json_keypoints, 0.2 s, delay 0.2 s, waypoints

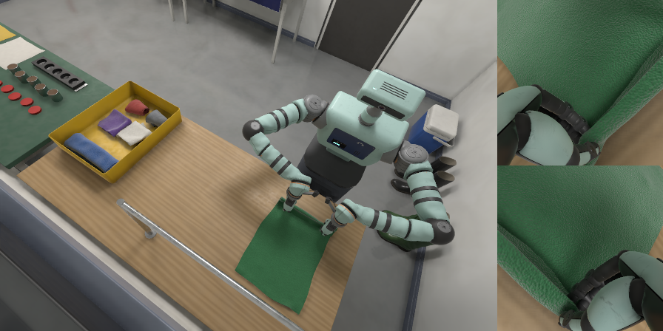R 445 -88 840, -45 0 -89, 89 -1 -45, 6, tips 13 28 105, 18 46 105, 3 47 106. L 442 91 840, -46 0 -89, -89 1 46, 5, tips 14 -31 103, 17 -48 104, 4 -49 104. Base. Camera 940 -118 1832, -48 -21 -85, -53 84 10
{"right": {"points": [499.3, -88.3, 947.4, 433.5, -87.9, 846.2, 456.5, -88.2, 834.5], "thumb": [12.7, 27.8, 104.7], "index": [18.1, 45.6, 105.1], "middle": [3.3, 46.8, 105.7]}, "left": {"points": [496.8, 90.9, 946.9, 430.8, 91.2, 845.9, 452.7, 91.1, 834.6], "thumb": [14.2, -31.2, 103.2], "index": [17.4, -47.6, 104.0], "middle": [3.8, -49.5, 104.4]}, "base": [0.0, 0.0, 0.000]}

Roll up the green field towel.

{"right": {"points": [511.2, -88.0, 943.4, 438.6, -87.4, 847.2, 457.9, -87.6, 835.3], "thumb": [12.4, 29.9, 103.9], "index": [17.9, 44.0, 104.4], "middle": [3.4, 45.9, 104.9]}, "left": {"points": [508.6, 91.3, 943.1, 436.3, 92.0, 846.8, 453.2, 91.9, 836.2], "thumb": [14.1, -43.0, 98.5], "index": [17.0, -39.9, 101.1], "middle": [3.7, -45.9, 103.0]}}
